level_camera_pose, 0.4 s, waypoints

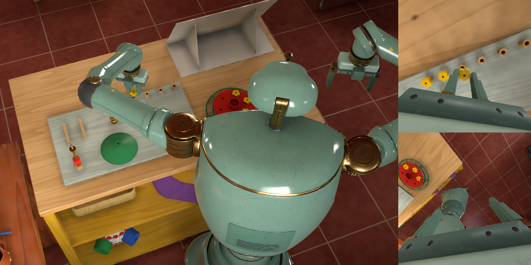R 484 1223 970, 1 100 0, 99 -1 -12, 110. L -214 1540 1179, -1 100 2, 97 2 -26, 28. Camera 2393, 2 84 54, 100 -2 0
R621806493501600500599499488110 L447885545499600502597502474028

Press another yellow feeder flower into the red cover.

R621806492501600500599499487110 L467879540499600501597501474000
